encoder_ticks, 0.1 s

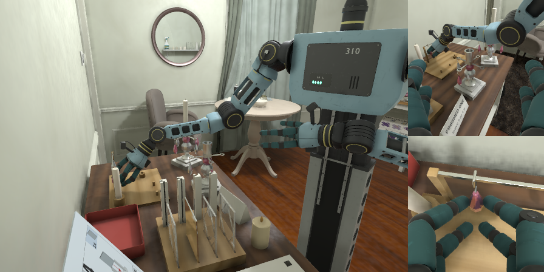R joints 15 25 20 59 33 -40 67, 573 -555 845, 69 -18 -70, -25 -97 0, 15, tips 19 -15 131, 19 16 131, -19 11 130, -19 -12 130. L joints 2 36 -50 134 -110 34 -134, 266 -98 1067, 7 -98 -17, -100 -8 0, 112, tips 19 66 131, 19 -66 131, -19 -66 131, -19 66 131. Torso joints 800. Base. Camera 926 262 1306, -66 -68 -32, -71 70 0
2224,2335,2273,2723,2427,1595,2815,15,19,-15,131,19,16,131,-19,11,130,-19,-12,130,2074,2460,1476,3571,794,2432,523,112,19,66,131,19,-66,131,-19,-66,131,-19,66,131,800,0,0,2048

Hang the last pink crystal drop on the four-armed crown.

2220,2338,2276,2746,2420,1573,2830,0,19,-14,130,19,12,130,-19,12,130,-19,-13,130,2074,2460,1475,3571,794,2432,523,112,19,66,131,19,-66,131,-19,-66,131,-19,66,131,800,0,0,2048
